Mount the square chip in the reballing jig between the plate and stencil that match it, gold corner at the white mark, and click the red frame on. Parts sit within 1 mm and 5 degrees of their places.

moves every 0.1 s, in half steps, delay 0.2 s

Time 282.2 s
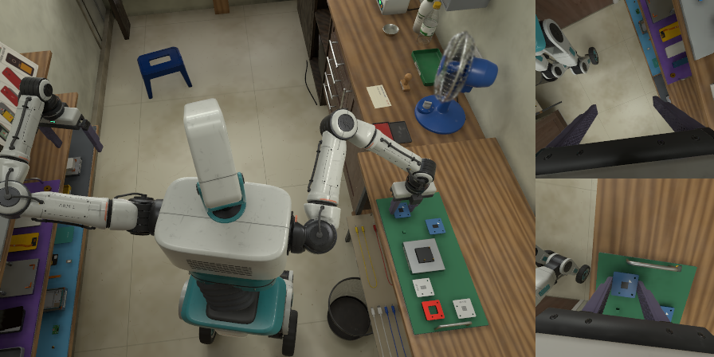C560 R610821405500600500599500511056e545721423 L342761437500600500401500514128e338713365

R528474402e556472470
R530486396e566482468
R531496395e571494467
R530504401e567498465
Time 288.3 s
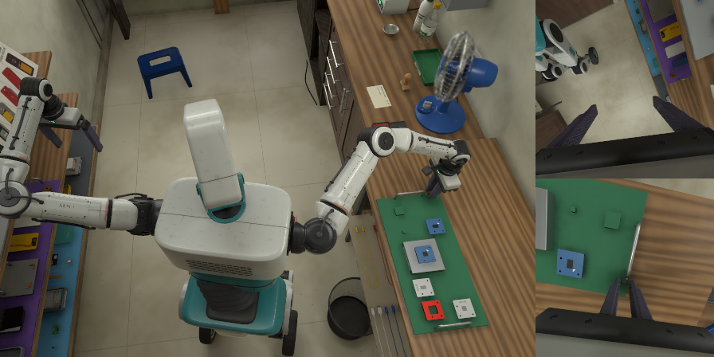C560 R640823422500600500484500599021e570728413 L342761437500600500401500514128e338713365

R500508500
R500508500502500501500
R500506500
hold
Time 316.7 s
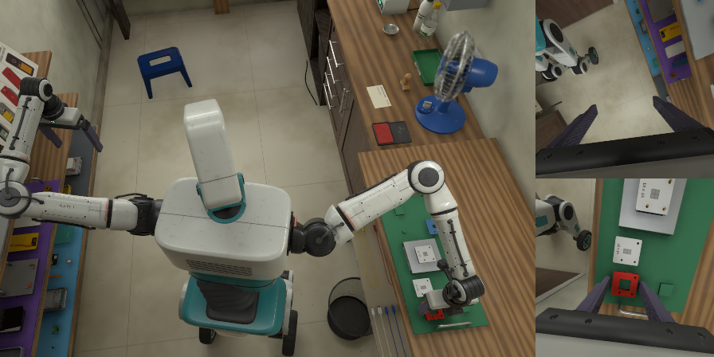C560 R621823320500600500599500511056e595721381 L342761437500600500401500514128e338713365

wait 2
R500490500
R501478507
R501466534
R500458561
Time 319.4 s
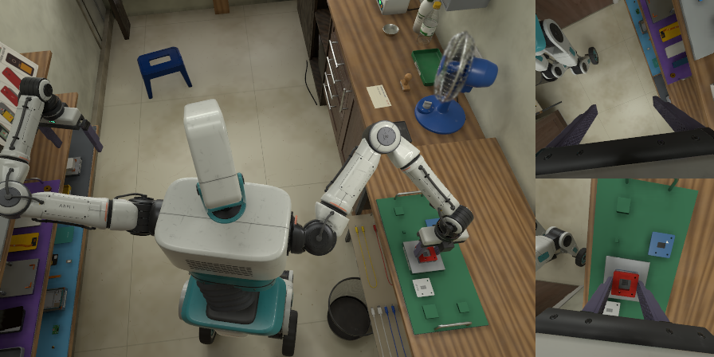C560 R622815364500600500599500511055e571717409 L342761437500600500401500514128e338713365

R499504502
R500502500
R500504500
R500508500
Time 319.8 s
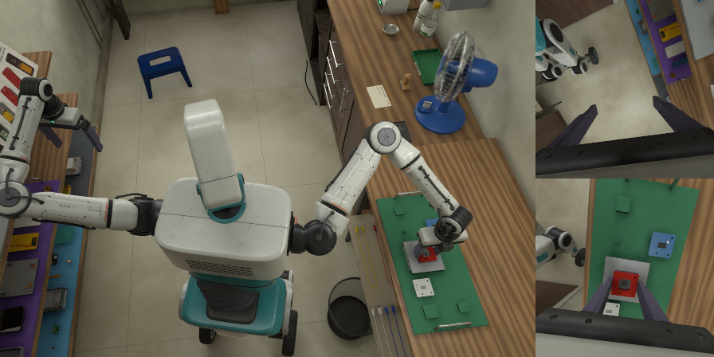C560 R622816364500600500599500511055e571718409 L342761437500600500401500514128e338713365

R500512500
R500516500
R500518500
R500520500
hold
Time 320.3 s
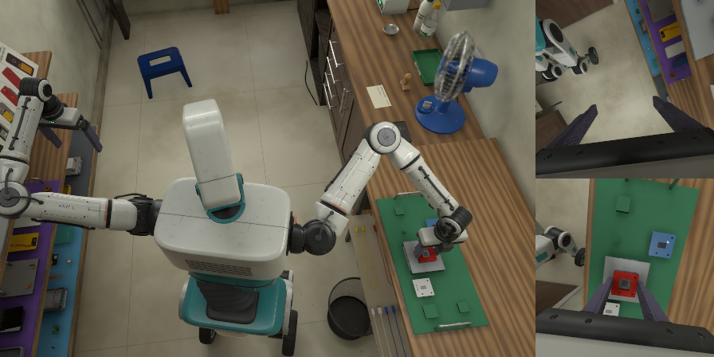C560 R622816364500600500599500512055e571718409 L342761437500600500401500514128e338713365

hold
R500512500
R500508500
R500502500
R500498500
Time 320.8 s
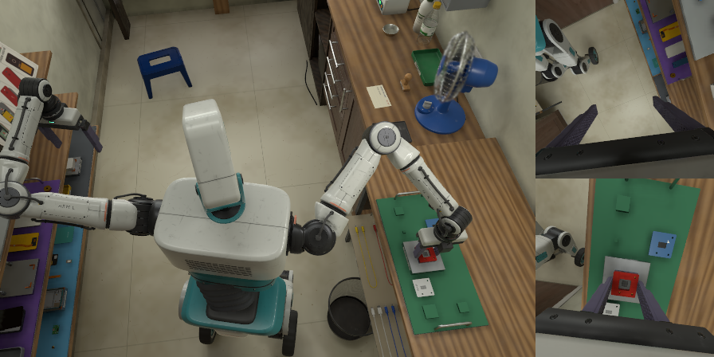C560 R622817364500600500599500511055e571718409 L342761437500600500401500514128e338713365

R500494500
R500492500
hold
hold
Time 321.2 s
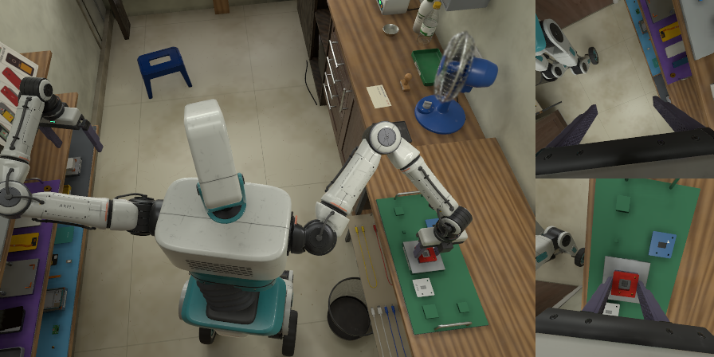C560 R622817364500600500599500511055e571718409 L343761437500600500401500514128e338713365

hold
hold
hold
R500492500500500500517
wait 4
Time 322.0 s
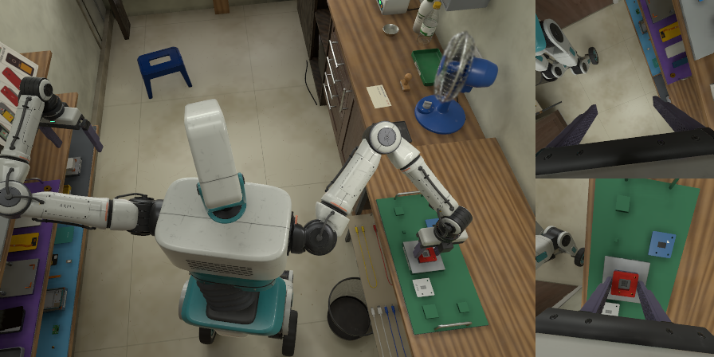C560 R622816364500600500599500511072e571717409 L342761437500600500401500514128e338713365

hold
hold
R499490502
R497478501
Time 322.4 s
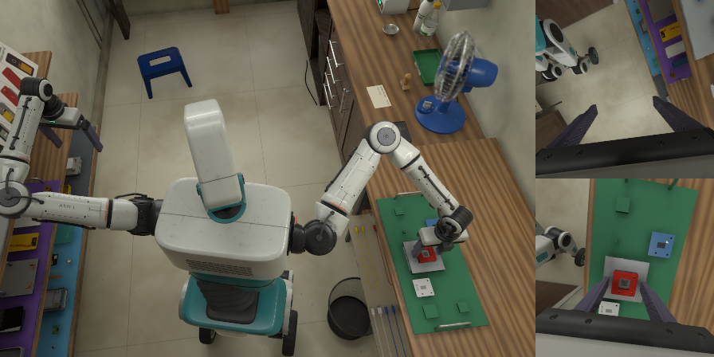C560 R622816364500600500599500511072e571718409 L343761437500600500401500514128e338713365

R496460500
R490444497e479472501
R479432496e468464502
R467426494e460464504
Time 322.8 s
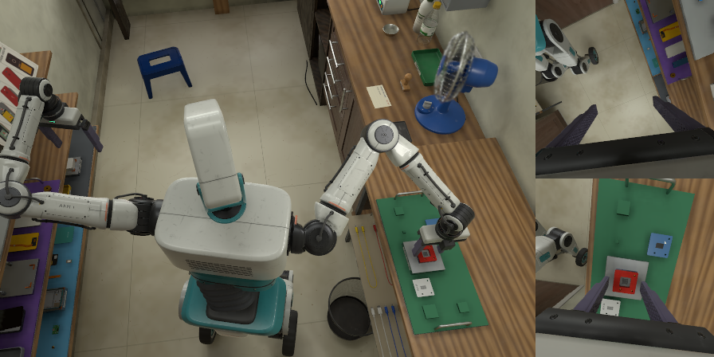C560 R621809364500600500599500511072e567714410 L343761437500600500401500514128e338713365

R454430494e453468508
R447438493e451470509
R454456492e459480506
R467472494e471488503
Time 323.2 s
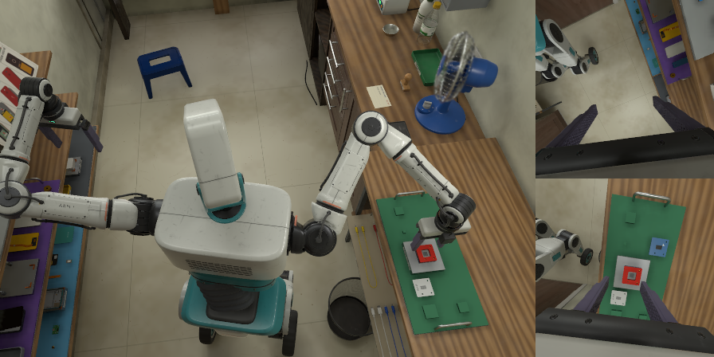C560 R613794363501600501599499511072e557706411 L342761437500600500401500514128e338713365

R481486497e486494502
hold
hold
hold
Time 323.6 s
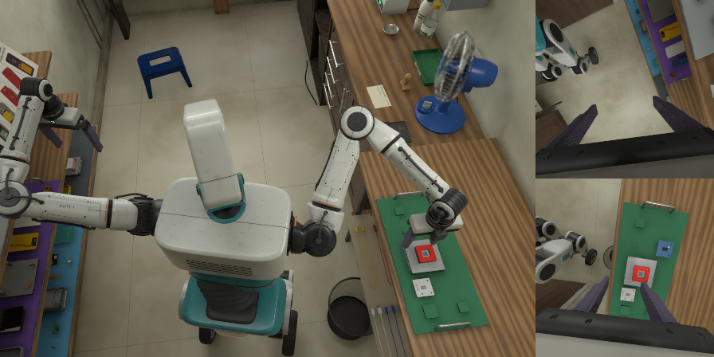C560 R607788362500600501599499511072e553704412 L342761437500600500401500514128e338713365

hold
hold
hold
hold
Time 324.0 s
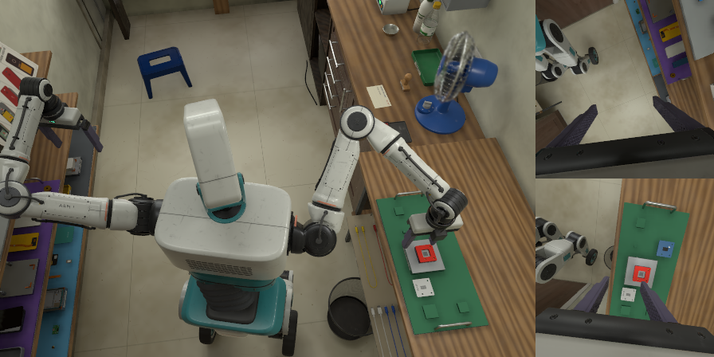C560 R607788362500600500599500511072e553704412 L342761437500600500401500514128e338713365

hold
hold
hold
hold
